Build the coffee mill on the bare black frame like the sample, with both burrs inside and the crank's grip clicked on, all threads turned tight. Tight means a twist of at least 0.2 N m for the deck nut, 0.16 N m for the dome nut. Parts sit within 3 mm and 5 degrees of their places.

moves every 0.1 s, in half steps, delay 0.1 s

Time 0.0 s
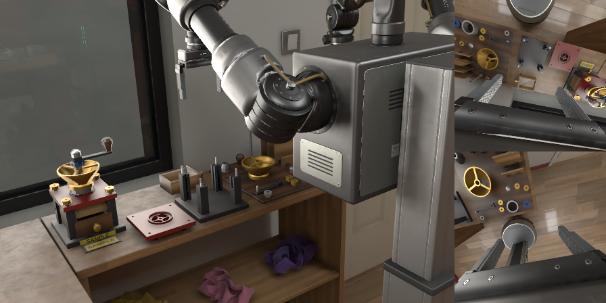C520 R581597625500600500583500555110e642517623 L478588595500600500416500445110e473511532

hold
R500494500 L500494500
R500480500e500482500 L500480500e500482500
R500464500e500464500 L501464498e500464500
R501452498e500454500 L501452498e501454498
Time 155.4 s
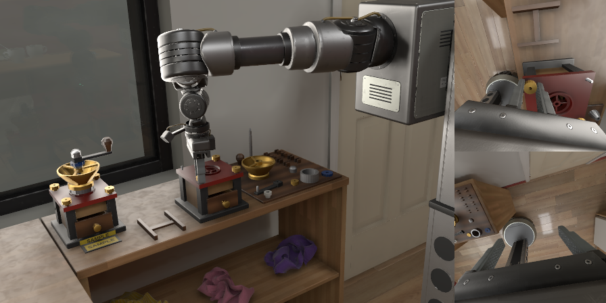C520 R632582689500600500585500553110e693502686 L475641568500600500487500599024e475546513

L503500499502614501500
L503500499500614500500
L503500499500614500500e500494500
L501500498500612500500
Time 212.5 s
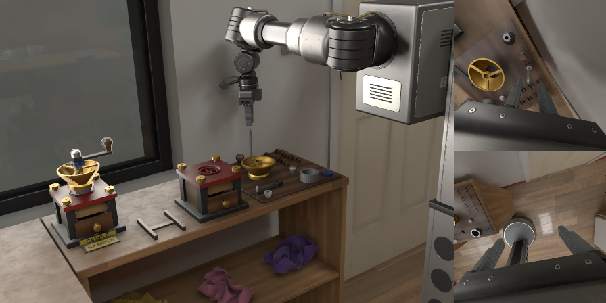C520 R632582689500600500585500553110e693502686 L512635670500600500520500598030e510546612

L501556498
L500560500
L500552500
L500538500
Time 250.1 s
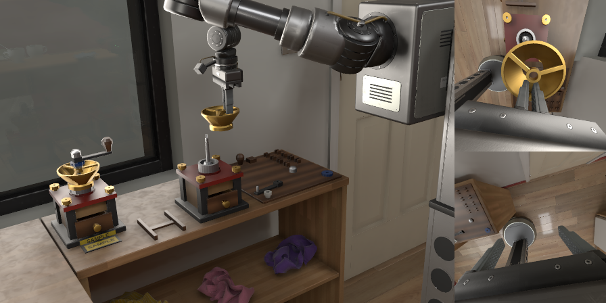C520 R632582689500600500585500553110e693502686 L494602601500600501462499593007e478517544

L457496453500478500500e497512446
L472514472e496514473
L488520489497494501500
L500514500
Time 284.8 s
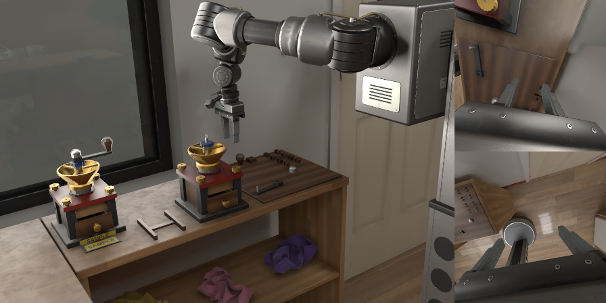C520 R632582689500600500585500553110e693502686 L497640644501600499446501584047e489540589

L524554583
L521552572
L516548556
L508538531
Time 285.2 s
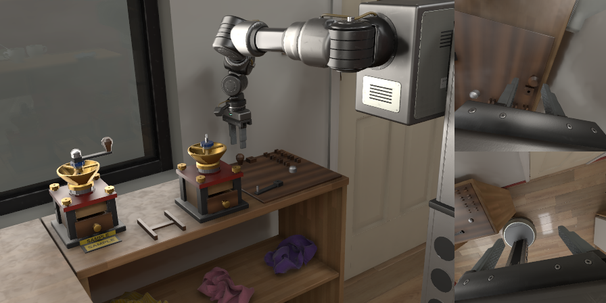C520 R632582690500600500585500553110e693502686 L502652661501600499445501584047e502551605

L502526513
L498512504
hold
L500500500
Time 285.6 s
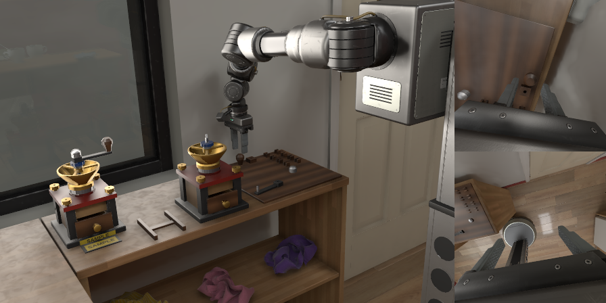C520 R632582689500600500585500553110e693502686 L503656664500600500445500584047e508556610

hold
hold
hold
hold
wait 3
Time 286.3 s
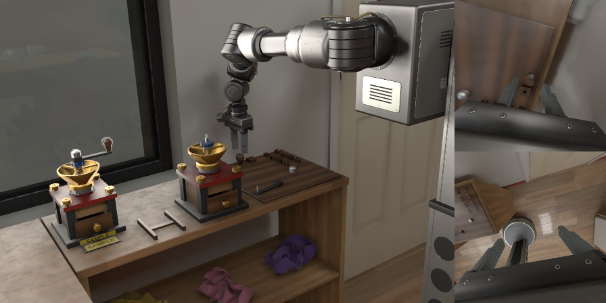C520 R632582689500600500585500553110e693502686 L503656664500600500445500584047e508556610

hold
L501514498
L499528497
L498538499
L500538500
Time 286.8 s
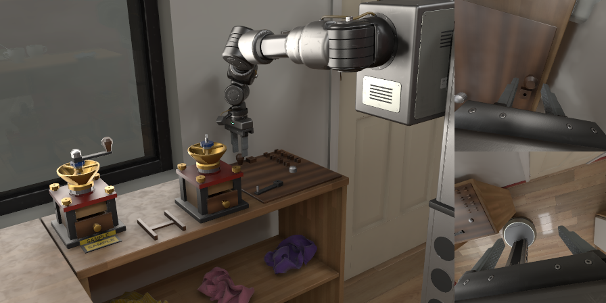C520 R632582689500600500585500553110e693502686 L503660664500600500445500584047e508559610

L502532501
L500520500
hold
L500502500
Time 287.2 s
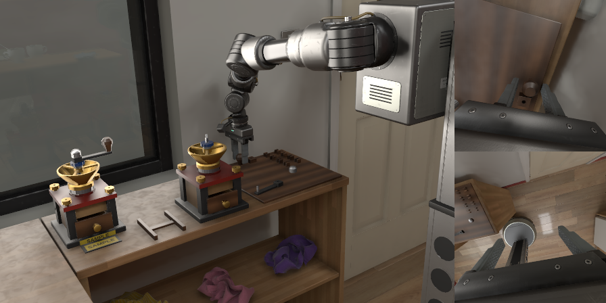C520 R632582690500600500585500553110e693502686 L503666664500600500445500584047e511564611

L500500500502498501460
L500500500500498500460
L498500499500500500460
L501500498500502500460
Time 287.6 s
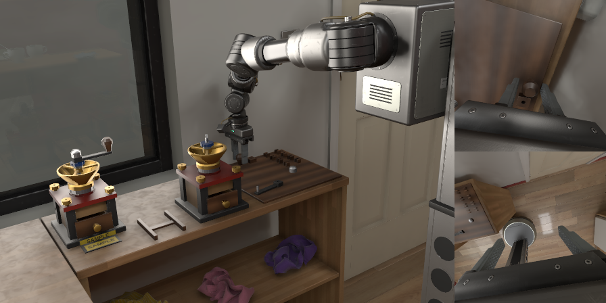C520 R632582689500600500585500553110e693502686 L503666664500600500444500583037e511564611

L501500498500500500470
L500500500
hold
hold
hold
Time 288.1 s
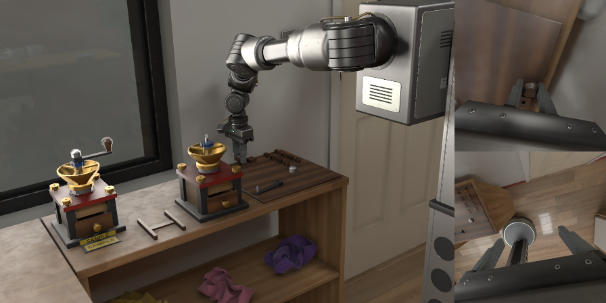C520 R632582689500600500585500553110e693502686 L503666664500600500445500583028e511564611

hold
L501484498500502500500
L502468492500506500500
L507456465500524500500
L513456437500542500500
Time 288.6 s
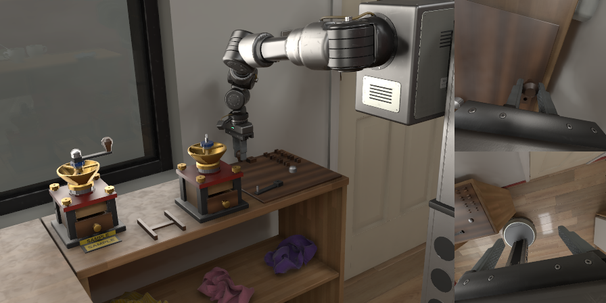C520 R632582690500600500585500553110e693502686 L503662663500600500448500585028e509561610

L517468416500556500500
L518482406500564500500
L520490402498568499500
L522490403499566497500e449482435
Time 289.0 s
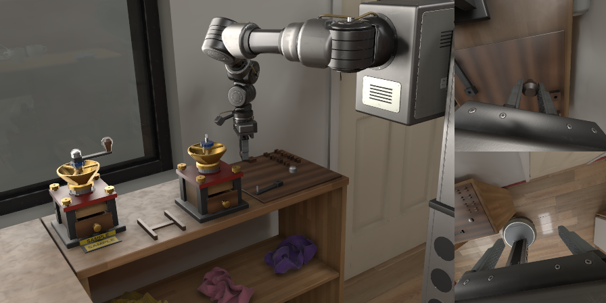C520 R632582689500600500585500553110e693502686 L507656644499600501488499599028e495551598

Re500500500 L522490403498566499500e451500429
L519490404500566500500e453506430
L519490404500566500500
L521490405500566500500
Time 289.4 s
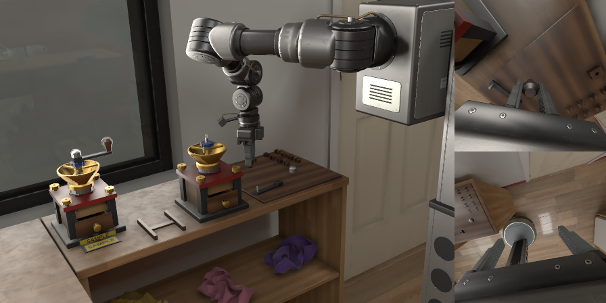C520 R632582689500600500585500553110e693502686 L511654624500600501537499593028e485549584

L520490406500566500500e469504439
L520494406498564499500e473510436
L516504422498552499500e480512451
L512514443500538500500
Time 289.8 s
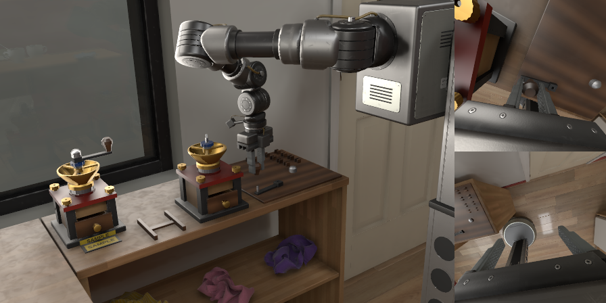C520 R632582689500600500585500553110e693502686 L515652604500600501575499566028e479549570

L507520470500522500500
L503522490
L500516500
hold
